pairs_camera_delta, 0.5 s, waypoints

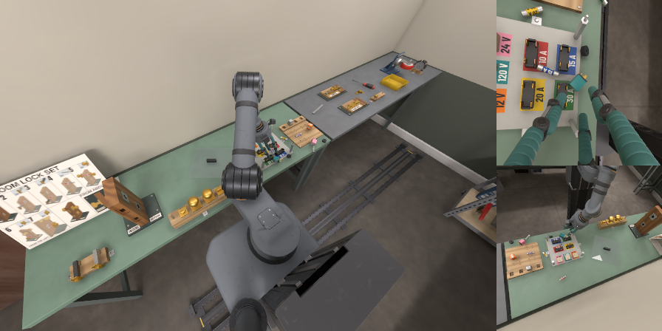R 131 -80 997, 42 53 74, 90 -13 -41, 45. Base. Camera 878, 0 -57 -82

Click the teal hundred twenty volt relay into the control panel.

position x=+38 y=+19 z=+42 rotation rx=-2.0 ry=-0.1 rz=-0.9
